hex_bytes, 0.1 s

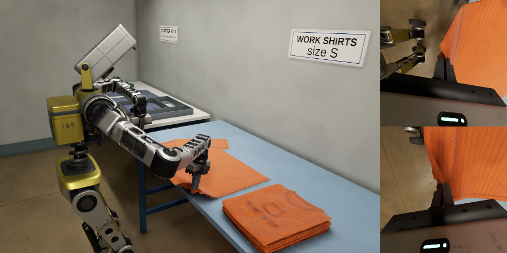R 36 661 1050, -12 99 -7, 67 13 73, 4. L -258 581 1419, 0 100 0, 90 0 43, 4. Base. Camera 724, 1 34 94, 100 -2 0

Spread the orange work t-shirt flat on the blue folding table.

7F182D7E281E809870FD580C8A07BE8047FA7DAFD9800800800
